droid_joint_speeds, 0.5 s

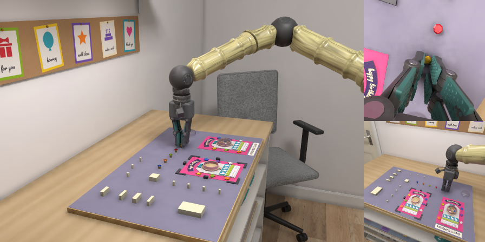R joints 115 31 59 93 112 72 -36, 800 -111 40, 0 0 -100, 100 -2 0, 12. Torso joints 540. Camera 395 978 498, 33 -89 -31, -94 -35 -1

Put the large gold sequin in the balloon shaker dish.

[0.10, -0.01, 0.04, 0.14, 0.05, 0.04, 0.13, 0.92, 0.000]
